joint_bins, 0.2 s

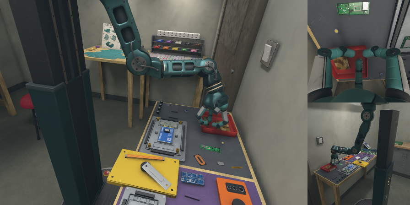R joints -18 14 80 -33 -69 -123, 500 75 889, 0 0 -100, -82 57 0, 22, tips 0 -19 137, 17 10 136, -17 10 137. Torso joints 829. Base. Camera 360 -562 1305, -15 87 -48, 98 20 6

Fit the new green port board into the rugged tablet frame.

132 130 125 121 114 148 39 128 128 128 128 128 128 128 128 128 128 128 128 128
